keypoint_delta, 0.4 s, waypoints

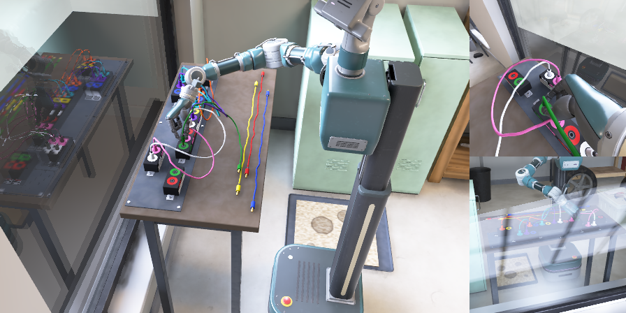R -185 1036 1200, 25 80 -54, -94 6 -34, 1, tips 12 35 125, 16 58 126, 7 45 63, -10 43 56, -22 42 51. Base. Camera 1120, 0 69 73, 100 0 0

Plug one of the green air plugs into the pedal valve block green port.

R500500500496501497505500500t504515495i502485495m500500500r500500500l500500500 B500500500
